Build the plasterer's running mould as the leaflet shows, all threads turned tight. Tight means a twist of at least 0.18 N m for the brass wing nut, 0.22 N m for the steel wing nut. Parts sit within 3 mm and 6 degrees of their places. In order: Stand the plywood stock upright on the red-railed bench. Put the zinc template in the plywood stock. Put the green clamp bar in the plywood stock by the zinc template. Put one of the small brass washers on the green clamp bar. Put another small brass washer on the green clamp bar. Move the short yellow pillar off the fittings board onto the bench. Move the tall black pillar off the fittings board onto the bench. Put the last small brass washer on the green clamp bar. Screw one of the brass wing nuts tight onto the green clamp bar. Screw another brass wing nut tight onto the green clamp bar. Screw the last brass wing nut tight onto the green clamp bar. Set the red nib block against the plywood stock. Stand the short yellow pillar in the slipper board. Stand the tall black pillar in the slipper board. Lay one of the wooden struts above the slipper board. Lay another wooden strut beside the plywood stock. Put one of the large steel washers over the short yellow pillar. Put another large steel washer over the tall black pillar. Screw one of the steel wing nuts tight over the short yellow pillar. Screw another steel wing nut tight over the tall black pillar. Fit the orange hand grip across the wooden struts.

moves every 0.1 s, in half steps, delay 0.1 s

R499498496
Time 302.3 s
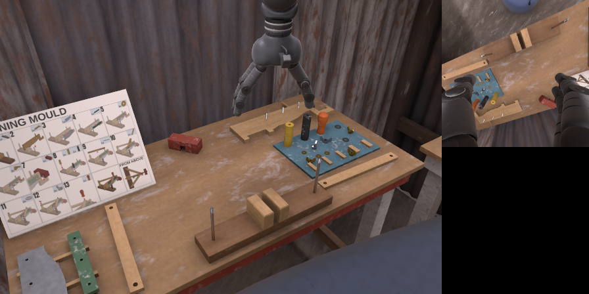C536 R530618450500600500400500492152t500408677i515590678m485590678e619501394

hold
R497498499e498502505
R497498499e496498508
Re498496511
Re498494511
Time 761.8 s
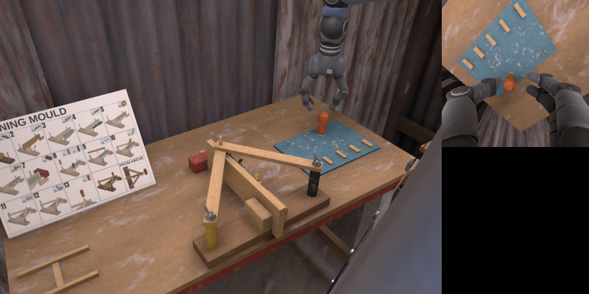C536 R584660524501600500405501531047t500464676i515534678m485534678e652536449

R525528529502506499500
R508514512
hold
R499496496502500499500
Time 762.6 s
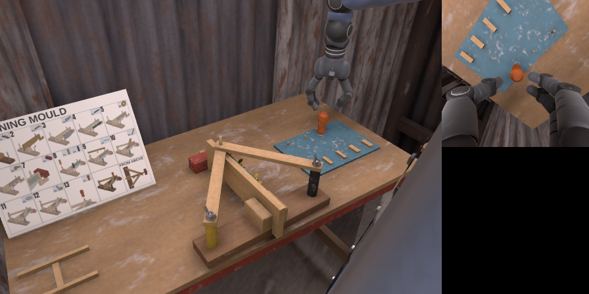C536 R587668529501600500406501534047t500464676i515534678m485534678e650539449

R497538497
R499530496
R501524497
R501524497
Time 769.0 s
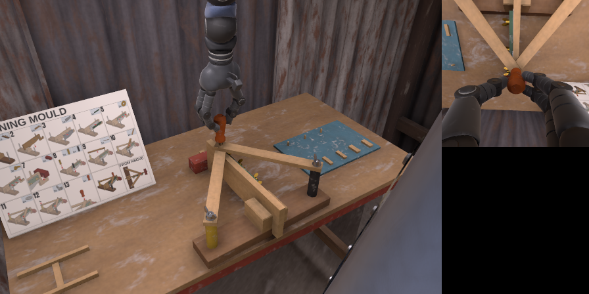C536 R497641469497600503413499451024t500475677i515522678m485522678e600518458

hold
R499508496
R499518496
R499520498
R499514498
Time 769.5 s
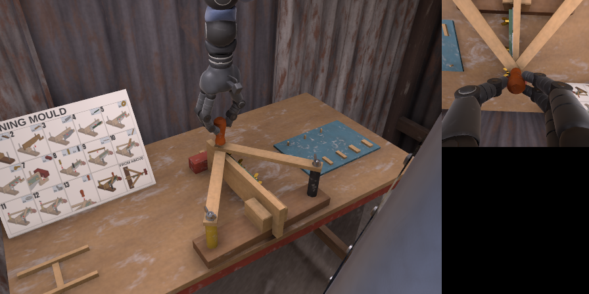C536 R496644469498600503413499451024t500475677i515522678m485522678e599520459

R501506496
R501500496
hold
hold
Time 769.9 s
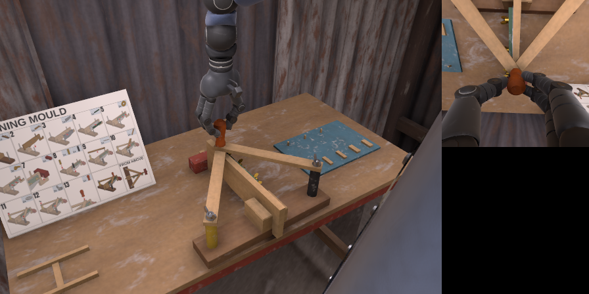C536 R497645469497600503413499450023t500476676i515521678m485522678e599521459

hold
hold
hold
hold
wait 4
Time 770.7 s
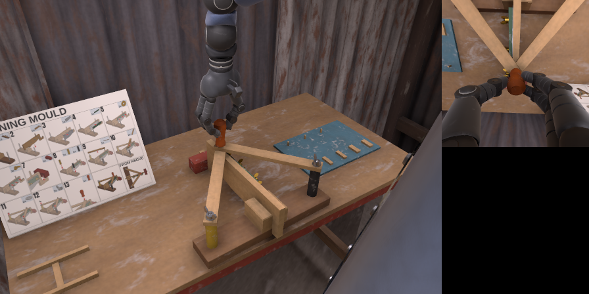C536 R497645469497600503413499450023t500476676i515521678m485522678e600521459

hold
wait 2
Rt500512496i500490497m500491497
Rt500505499i500496499m500496499
Rt500499500i500501500m500501500
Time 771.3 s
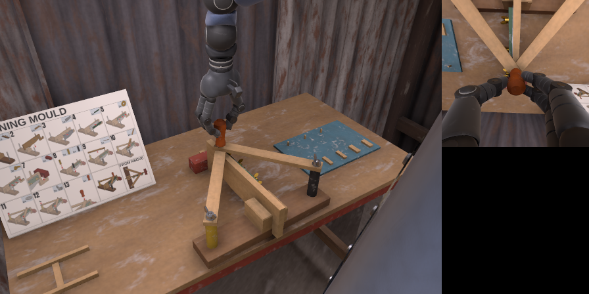C536 R497645469497600503413499451023t500476676i515521678m485522678e600521459

Rt500498500i500502500m500502500
Rt500497500i500503500m500503500
Rt500497500i500504500m500504500
Rt500490500i500512500m500510500
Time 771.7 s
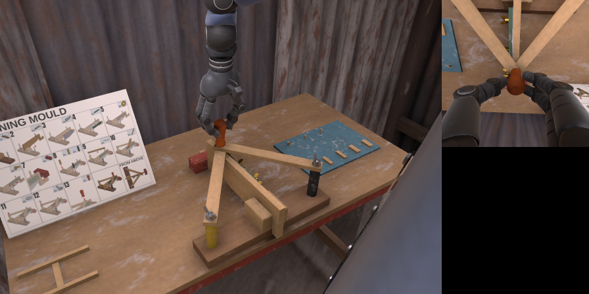C536 R497645469497600503413499450030t500472677i515524679m485525678e600521459

Ri500512500m500510500
hold
hold
hold
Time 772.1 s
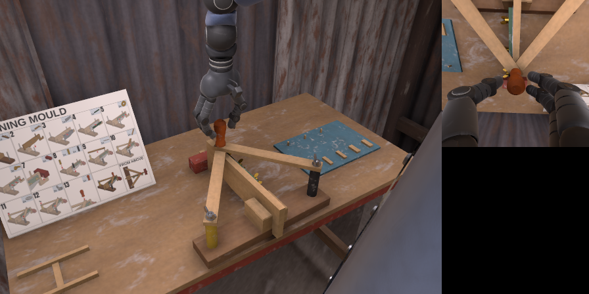C536 R497645469497600503413499450049t500463677i515535679m485535678e600521459

hold
R499478496
R499456496t500496499i500503499m500504500
R499440496t500488499i500512499m500512500
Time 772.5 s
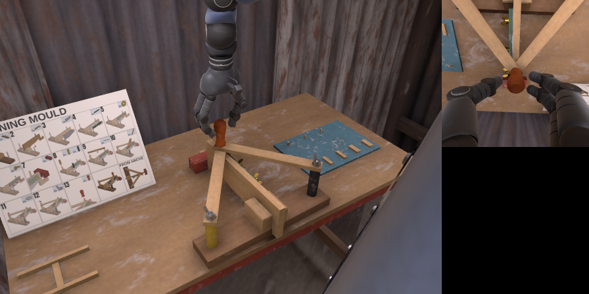C536 R496640469497600503413499450054t500461676i515537678m485537678e600519459

R503434490t500486500i500514500m500515500e511468494
R517436469m500511500e518450490
R532444445e529440486
R543458424e540460488
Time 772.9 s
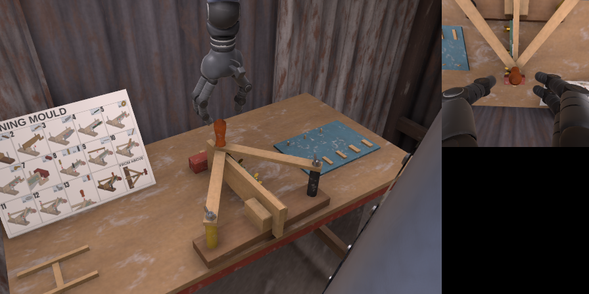C536 R500628463497600503413499451078t500449677i515550678m485550678e605508456

R549474415e542484492
R543486428e539496495
R529492450
R512496475
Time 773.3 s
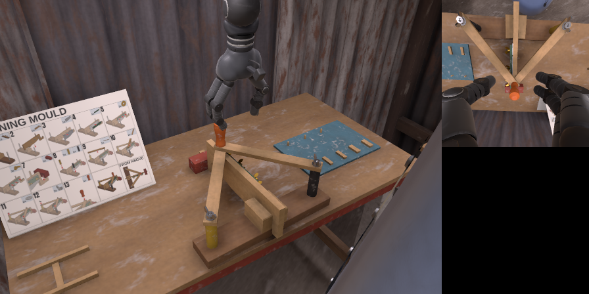C536 R509625448497600504413499450079t500448677i515550678m485550678e613505455

R503498490
hold
hold
hold
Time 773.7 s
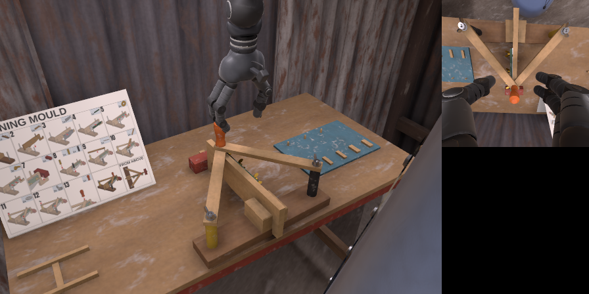C536 R509625448497600503413499451079t500448677i515550678m485550678e613506455

hold
hold
hold
hold
hold
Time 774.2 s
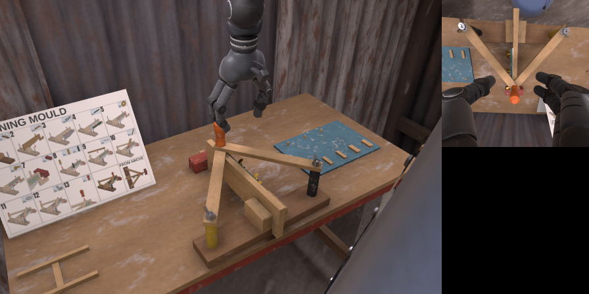C536 R509625448497600503413499451079t500448677i515550678m485550678e613506455

hold
hold
hold
hold
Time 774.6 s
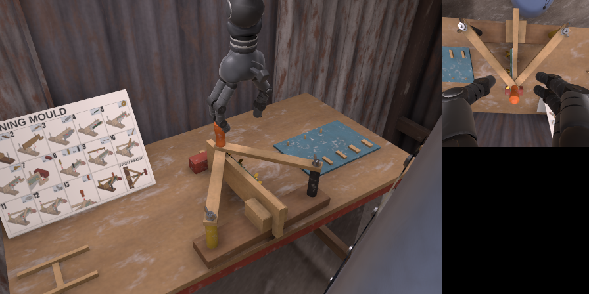C536 R509625448497600503413499450079t500448677i515550678m485550678e613506455

done
